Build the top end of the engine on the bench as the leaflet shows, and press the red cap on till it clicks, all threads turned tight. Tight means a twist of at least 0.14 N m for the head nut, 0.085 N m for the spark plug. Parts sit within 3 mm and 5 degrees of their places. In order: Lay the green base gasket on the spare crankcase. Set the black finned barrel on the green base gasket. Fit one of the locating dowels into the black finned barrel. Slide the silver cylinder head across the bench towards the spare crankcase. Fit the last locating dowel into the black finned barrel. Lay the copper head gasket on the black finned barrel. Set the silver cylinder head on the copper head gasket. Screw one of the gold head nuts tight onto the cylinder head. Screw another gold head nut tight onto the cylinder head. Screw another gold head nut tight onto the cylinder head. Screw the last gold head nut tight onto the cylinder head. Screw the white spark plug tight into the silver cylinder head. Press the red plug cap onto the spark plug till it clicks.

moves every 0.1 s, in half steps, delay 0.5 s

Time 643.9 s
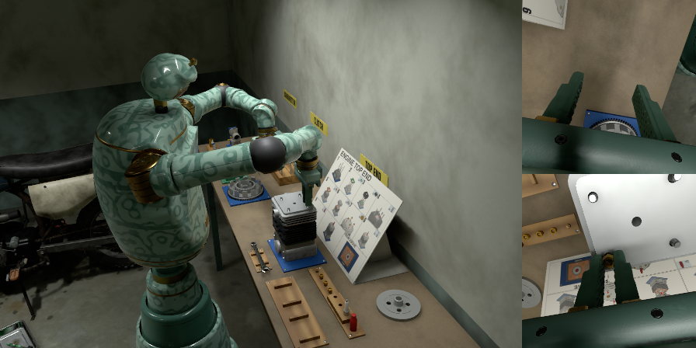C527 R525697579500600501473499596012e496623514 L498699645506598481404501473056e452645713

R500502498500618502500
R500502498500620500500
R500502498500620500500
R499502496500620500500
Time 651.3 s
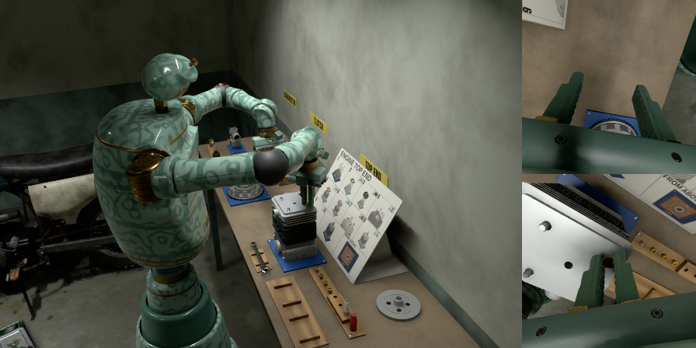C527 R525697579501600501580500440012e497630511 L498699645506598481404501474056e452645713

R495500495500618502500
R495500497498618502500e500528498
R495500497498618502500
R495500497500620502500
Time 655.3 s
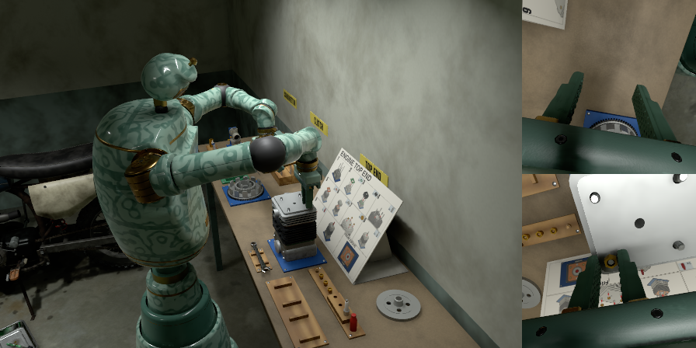C527 R525698578500600500472500596020e496622514 L498699645506598481404501474056e452645713

R499500496500618500500
R499500496500618500500
R499500494500620500500
R499500494500620502500
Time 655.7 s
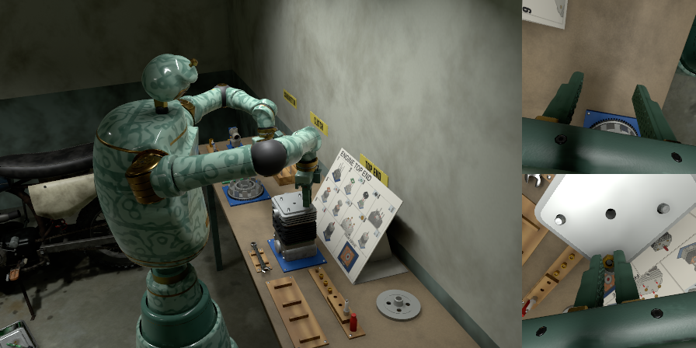C527 R525698579500600501541499591012e497624513 L498699645506598481404501473056e452645713

R497500495500618502500
R497500495498618500500
R497500495498618502500
R497500495500620502500
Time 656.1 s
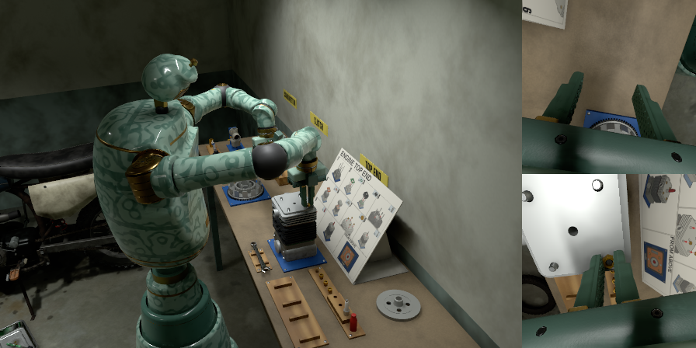C527 R525698579501600501597499525012e497626513 L498699645506598481404501473056e452645713

R495500495498618502500
R495500495498618502500e502524498
R495500495498618502500
R495500495500618500500
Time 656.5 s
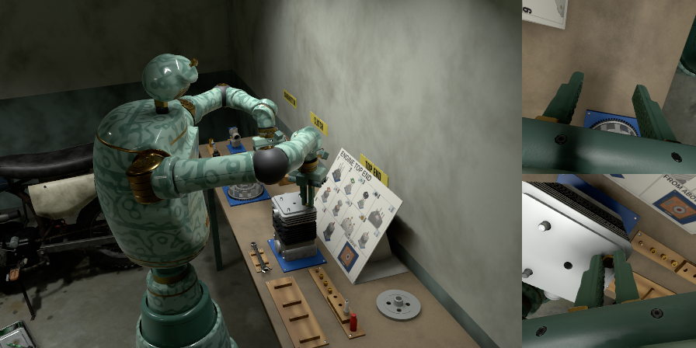C527 R525698579501600501580500440012e497629512 L498699645506598481404501473056e452645713

R495500497500618500500
R495500497500620502500
R495500497500620502500
R495500497500618502500
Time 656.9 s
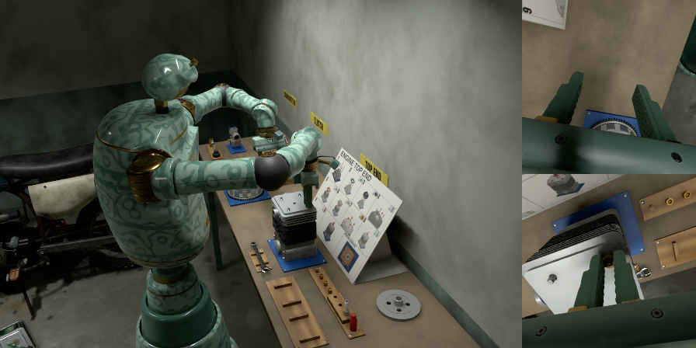C527 R525698579501600501503501400012e498633511 L498699645506598481404501474056e452645713

R495500497500618502500
R495500497500618502500
R497500496500602502512
R498500498500518502500
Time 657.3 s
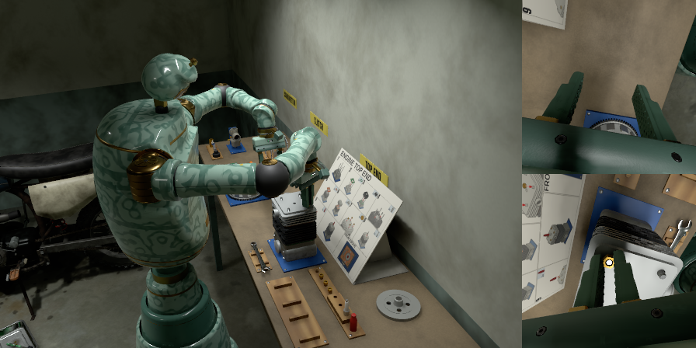C527 R525698579501600500423501436012e498637510 L498699645506598481404501474056e452645713

R498500498500430500500
R500498500500390500500
R500498500500382500500
R500498500500382500500
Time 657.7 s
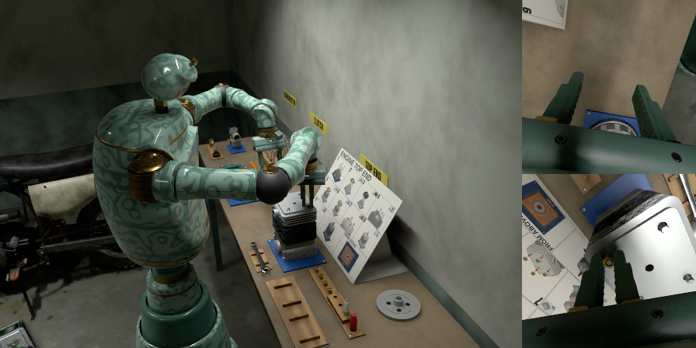C527 R525698579501600500402501518017e498642510 L498699645506598481404501474056e452645713

R498498500500382500500
R498500500500382500500
R498500500500382500500
R500498500500382500500
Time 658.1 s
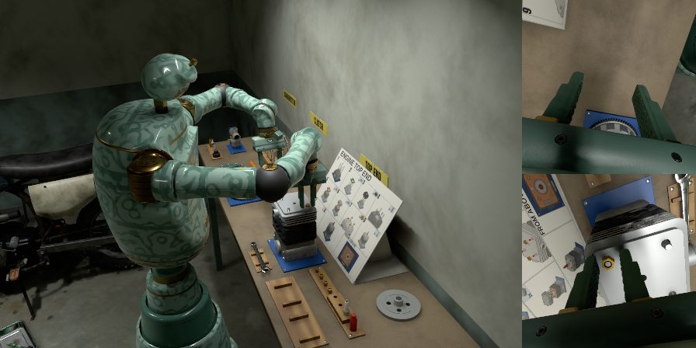C527 R525698578500600500405500470024e498640510 L498699645506598481404501474056e452645713

R500496500500382500500
R498498500500382500500
R498500500502382500500
R500500500502382500500
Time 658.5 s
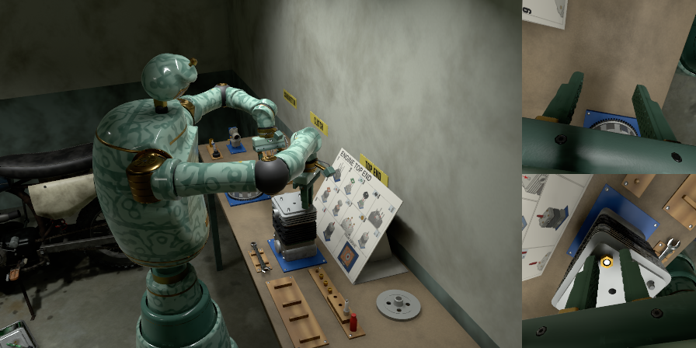C527 R525698578500600500464500407024e498635511 L498699645506598481404501474056e452645713

R500498498500382498500
R500498500500382498500
R498498500500382500496
R500498500500384500500
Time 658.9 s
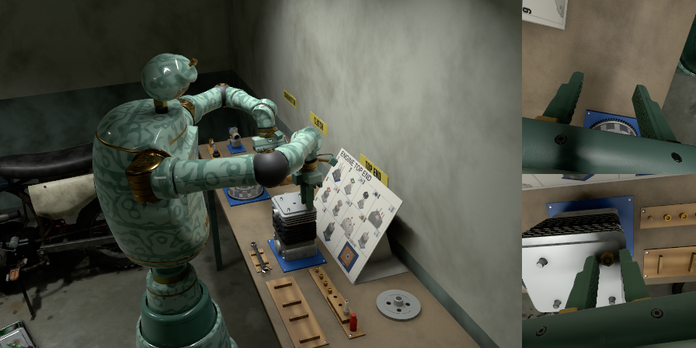C527 R525698578500600500551500414024e498631512 L498699645506598481404501474056e452645713

R500500500500384500500
R500498500500382500500
R498498498500382500500
R498500498500382500500
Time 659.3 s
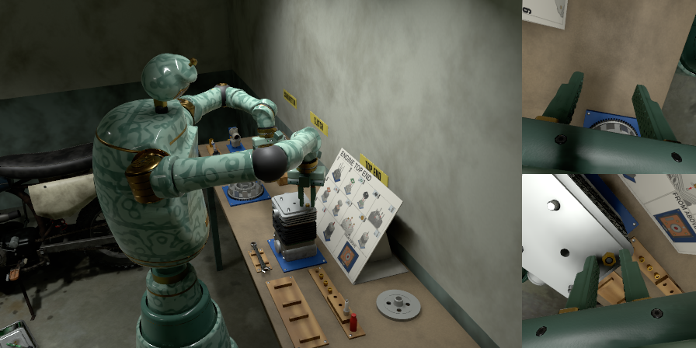C527 R525698578501600500600499498020e497627512 L498699645506598481404501474056e452645713

R500500500500382500500
R500498500500382500500
R498498500500390498500
R498500500500432498500
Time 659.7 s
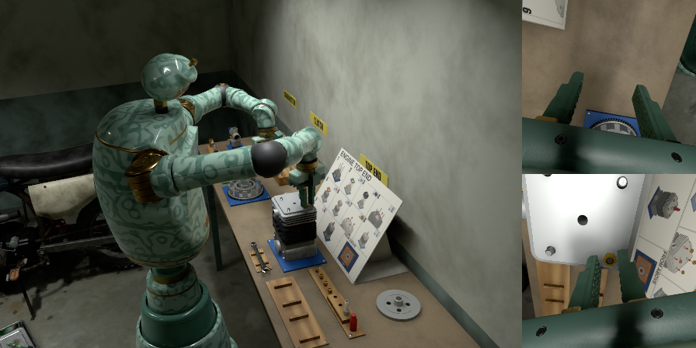C527 R525698578500600501572499569020e497625513 L498699645506598481404501474056e452645713

R500500500500476500500
R500498500
hold
R498498500500510500480
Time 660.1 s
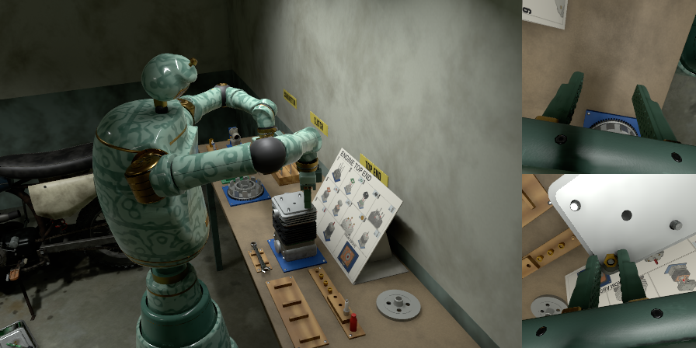C527 R525698578500600501482500598020e496622513 L498699645506598481404501474056e452645713

R498500498500550500500
R500500498498594500495
R500500498500614500500e504516497
R499500496500620500495
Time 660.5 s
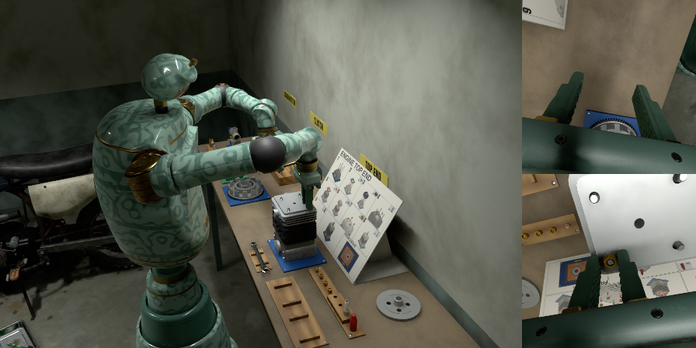C527 R525698578500600501472499596020e496622514 L498699645506598481404501474056e452645713

R499500496500620500500
R499500496500618500500
R499500494500618502500
R499500494500618502500
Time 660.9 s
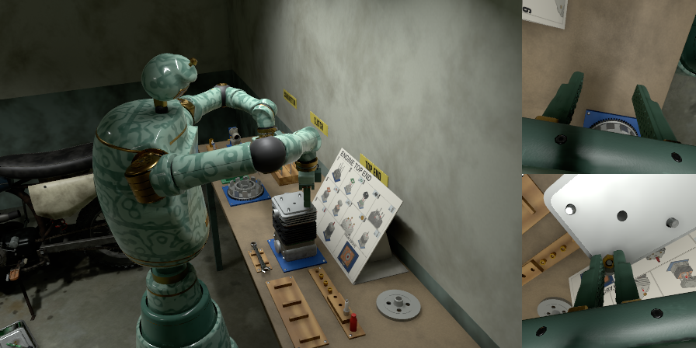C527 R525698579501600500530500595012e497624513 L498699645506598481404501473056e452645713

R499500494500618500500
R497500495498618500500
R497500495498618502500
R497500495498618502500
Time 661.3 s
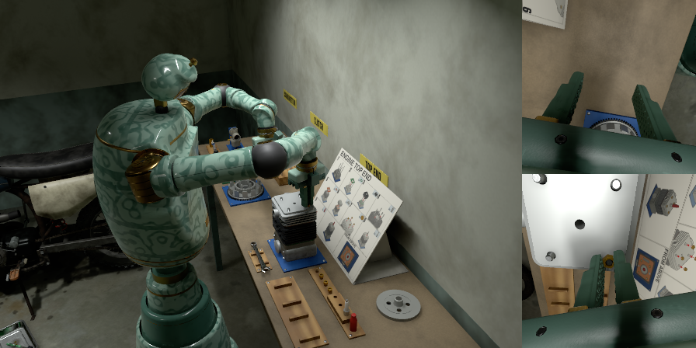C527 R525698579501600501589499546012e497626513 L498699645506598481404501473056e452645713

R497500495500618500500
R495500495500618500500
R495500495500618502500
R495500495498618502500
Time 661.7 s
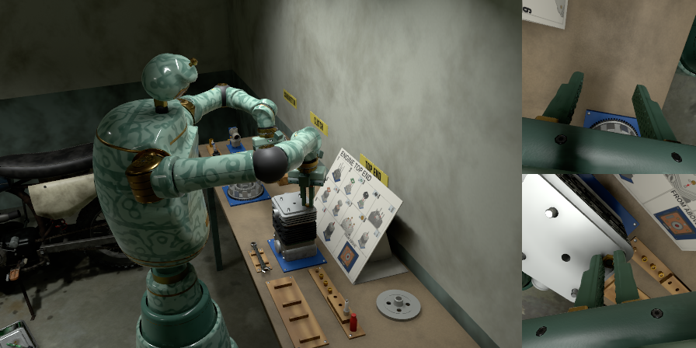C527 R525698579501600501591500459012e497628512 L498699645506598481404501473056e452645713

R495500495498618502500
R495502495500618502500e501528496
R495502497500620502500
R495502497500618502500
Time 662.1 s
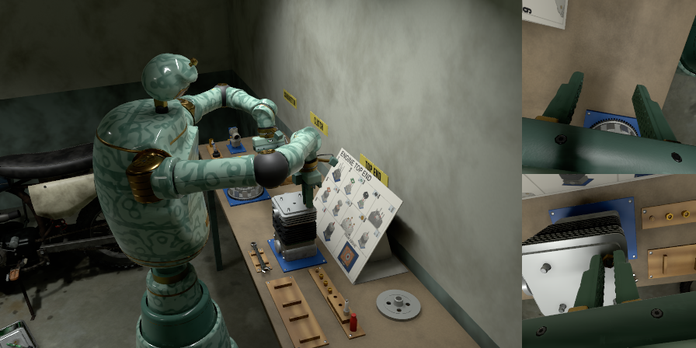C527 R525698579501600501514501401012e498632511 L498699645506598481404501474056e452645713

R495502497500618502500
R495502497500618502500
R495502497500618502500
R498502498500602502512
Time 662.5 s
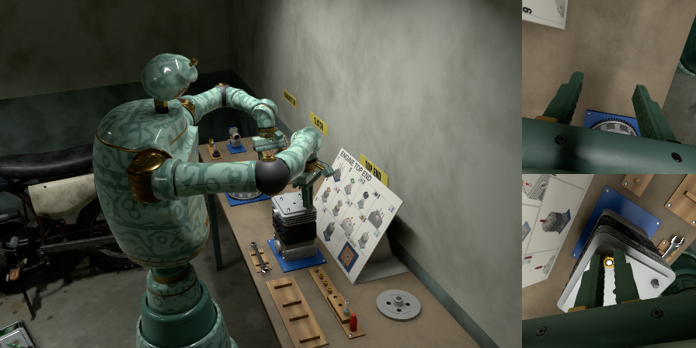C527 R525698579501600500431501428012e498637510 L498699645506598481404501474056e452645713

R498502498500518502500
R498500498500428500500
R498498498500390500500
R498498500500382500500
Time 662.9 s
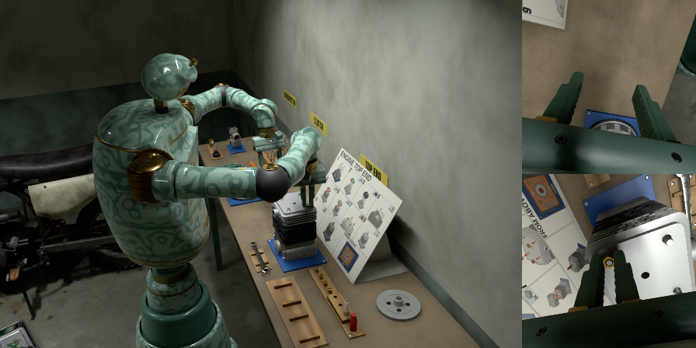C527 R525698579501600500400501498012e498641510 L498699645506598481404501474056e452645713

R500498500500382500500
R500498500500382500500
R500498500500382500500
R498498500500382500500
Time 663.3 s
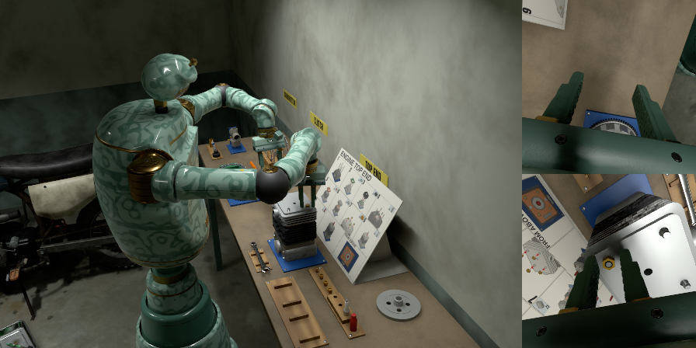C527 R525698578500600500400501491024e498642510 L498699645506598481404501474056e452645713

R498498500500382500500
R498498500500382500500
R500500500500382500500
R500500500500384500500
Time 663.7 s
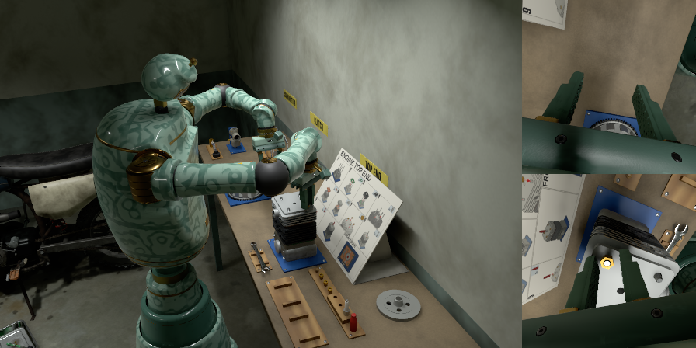C527 R525698578500600500445500417024e498636510 L498699645506598481404501474056e452645713

R500498500502382500500
R498498500502382500500
R498498498500382500500
R500498500500382498496
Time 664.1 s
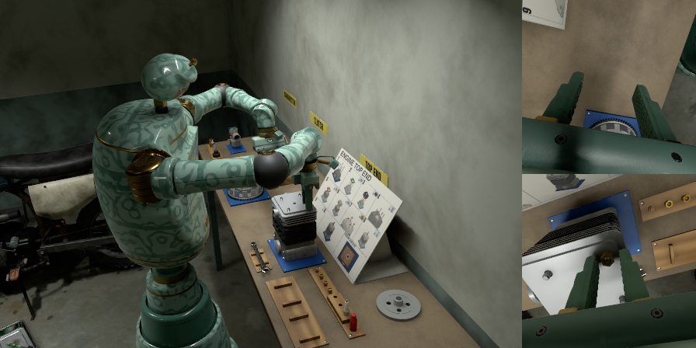C527 R525698578500600500531500405024e498632511 L498699645506598481404501474056e452645713

R500498500500384500500
R500500500500384500500
R498500500500382500500
R498500498500382500500
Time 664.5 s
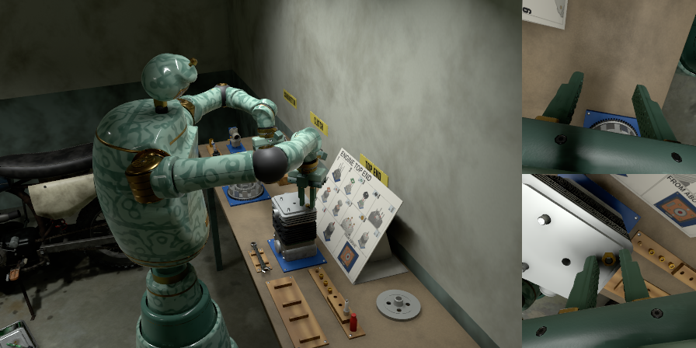C527 R525698578500600500597500476024e497628512 L498699645506598481404501474056e452645713

R498498500500382500500
R500498500500382500500
R500498500500382500500
R500498500500392500500
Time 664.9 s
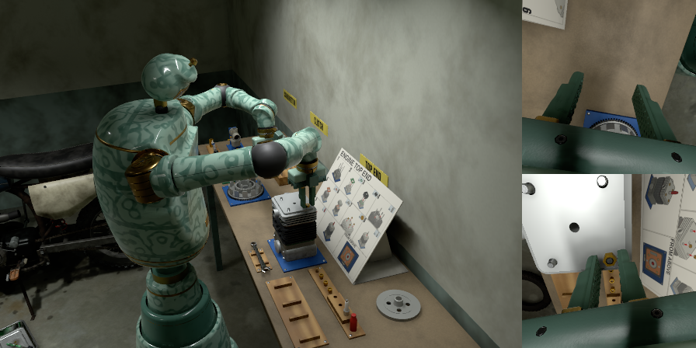C527 R525698578500600500586500551020e497626513 L498699645506598481404501474056e452645713

R498500500500432500500
R498500498500476500500
hold
hold
